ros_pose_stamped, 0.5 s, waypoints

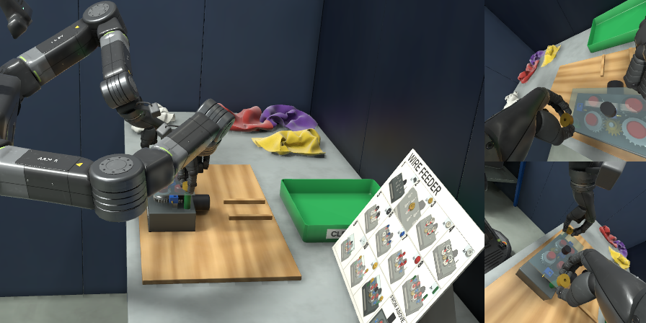R 513 -47 123, 0 0 -100, -18 98 0, 21, tips 14 29 124, 24 65 125, 6 66 125, -9 40 65, -21 39 59. L 444 114 123, 0 0 -100, -77 -64 0, 20, tips 15 -29 124, 24 -63 126, 6 -64 125, -10 -40 64, -21 -39 58. Base. Camera 340 -1445 762, 19 91 -38, 98 -18 8
right_pose: {position: {x: 0.5135, y: -0.0469, z: 0.1232}, orientation: {x: -0.090, y: 0.996, z: 0.001, w: 0.000}}
right_gripper: {position: 0.0213}
right_thumb: {thumb_x: 0.0143, thumb_y: 0.0292, thumb_z: 0.1242}
right_index: {index_x: 0.0237, index_y: 0.0654, index_z: 0.1254}
right_middle: {middle_x: 0.0062, middle_y: 0.0656, middle_z: 0.1253}
right_ring: {ring_x: -0.0095, ring_y: 0.0402, ring_z: 0.0655}
right_little: {little_x: -0.0210, little_y: 0.0387, little_z: 0.0593}
left_pose: {position: {x: 0.4442, y: 0.1139, z: 0.1228}, orientation: {x: 0.906, y: -0.424, z: 0.000, w: 0.001}}
left_gripper: {position: 0.0198}
left_thumb: {thumb_x: 0.0155, thumb_y: -0.0287, thumb_z: 0.1244}
left_index: {index_x: 0.0237, index_y: -0.0625, index_z: 0.1256}
left_middle: {middle_x: 0.0056, middle_y: -0.0644, middle_z: 0.1253}
left_ring: {ring_x: -0.0096, ring_y: -0.0402, ring_z: 0.0636}
left_little: {little_x: -0.0211, little_y: -0.0390, little_z: 0.0577}
base: {forward: 0.0000, left: 0.0000, turn_left: 0.000}

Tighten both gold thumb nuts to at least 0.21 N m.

right_pose: {position: {x: 0.5131, y: -0.0466, z: 0.1233}, orientation: {x: 0.359, y: 0.933, z: -0.001, w: -0.003}}
right_gripper: {position: 0.0047}
right_thumb: {thumb_x: 0.0174, thumb_y: 0.0491, thumb_z: 0.1182}
right_index: {index_x: 0.0227, index_y: 0.0553, index_z: 0.1225}
right_middle: {middle_x: 0.0062, middle_y: 0.0545, middle_z: 0.1213}
right_ring: {ring_x: -0.0104, ring_y: 0.0402, ring_z: 0.0604}
right_little: {little_x: -0.0202, little_y: 0.0394, little_z: 0.0543}
left_pose: {position: {x: 0.4443, y: 0.1148, z: 0.1227}, orientation: {x: 0.599, y: -0.801, z: -0.001, w: 0.001}}
left_gripper: {position: 0.0048}
left_thumb: {thumb_x: 0.0166, thumb_y: -0.0475, thumb_z: 0.1185}
left_index: {index_x: 0.0219, index_y: -0.0522, index_z: 0.1225}
left_middle: {middle_x: 0.0060, middle_y: -0.0559, middle_z: 0.1223}
left_ring: {ring_x: -0.0095, ring_y: -0.0401, ring_z: 0.0584}
left_little: {little_x: -0.0205, little_y: -0.0390, little_z: 0.0537}
base: {forward: 0.0000, left: 0.0001, turn_left: 0.000}
